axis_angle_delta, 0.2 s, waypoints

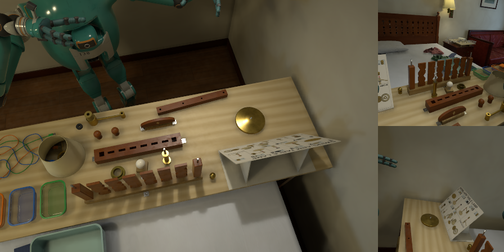R 385 -53 551, 57 82 -6, 79 -52 33, 126, tips 0 -75 146, 12 74 147, -12 74 147. L 429 431 441, 62 -78 -6, -78 -63 3, 126, tips 0 75 145, 12 -74 147, -12 -74 147. Base. Camera 1153 -111 1217, -36 24 -90, 56 83 0

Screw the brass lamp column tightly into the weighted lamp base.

right position: 0.4 0.0 -0.5; rotation: -0.40 0.88 -0.27 0.5
left position: 0.3 0.1 -0.5; rotation: -0.06 0.99 0.14 0.8
